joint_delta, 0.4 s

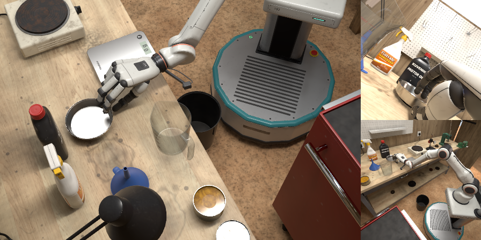R joints 29 52 85 27 -49 4, 826 -456 943, 58 -45 -68, 52 -43 73, 28, tips 21 42 177, 34 91 178, 9 91 178, -14 57 94, -30 56 84. Torso joints 521. Camera 1459 8 2148, -47 -17 -86, -33 94 -1

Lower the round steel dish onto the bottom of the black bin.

R501518486500494503501t500498500i500501500m500500500l500500500
